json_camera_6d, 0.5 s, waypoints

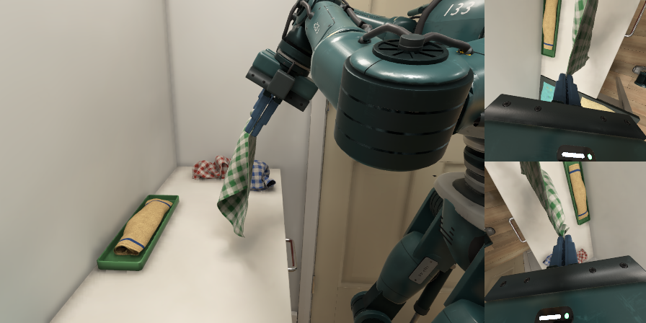R 42 -131 779, -51 82 26, -85 -52 -5, 2. L 21 -61 583, -48 78 41, 86 50 6, 2. Base. Camera 1208, 0 -95 -32
{"right": {"position": [0.042, -0.131, 0.779], "rotation": [-0.089, 0.247, -0.965, -0.853, -0.519, -0.055], "gripper": 0.002}, "left": {"position": [0.021, -0.061, 0.583], "rotation": [0.158, -0.379, 0.912, 0.862, 0.503, 0.060], "gripper": 0.002}, "base": [0.000, 0.000, 0.000]}

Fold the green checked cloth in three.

{"right": {"position": [0.043, -0.134, 0.786], "rotation": [-0.088, 0.248, -0.965, -0.853, -0.519, -0.055], "gripper": 0.001}, "left": {"position": [0.020, -0.058, 0.576], "rotation": [0.158, -0.379, 0.912, 0.862, 0.504, 0.060], "gripper": 0.000}, "base": [0.000, 0.000, 0.000]}
